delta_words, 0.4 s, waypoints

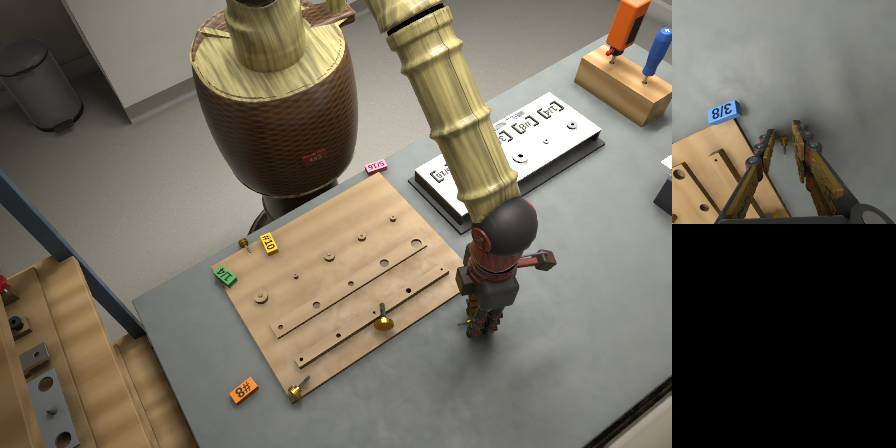R 160 870 405, -1 100 0, 18 0 -98, 27. Base. Camera 891, -8 81 58, 100 9 0

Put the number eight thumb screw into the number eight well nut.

R right 1 close 27 B500500500
